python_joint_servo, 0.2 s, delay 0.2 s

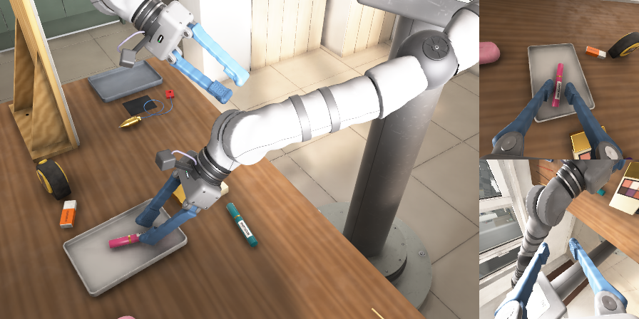R joints 60 46 -47 82 -95 109 170, 541 -177 235, -20 80 -56, 4 -56 -82, 45. L joints 66 -20 -72 21 -139 38 0, 756 -203 27, 58 -41 -70, -57 -82 0, 26. Camera 1062 237 682, -58 -44 -69, -60 80 0
right.servo_j([1.044, 0.802, -0.828, 1.433, -1.651, 1.904, 2.962])
right.gripper.move(0.045)
left.servo_j([1.151, -0.347, -1.255, 0.363, -2.428, 0.660, 0.003])
left.gripper.move(0.026)

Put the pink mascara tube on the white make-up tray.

left.servo_j([1.257, -0.078, -1.434, 0.946, -2.561, 0.933, 0.329])
left.gripper.move(0.042)
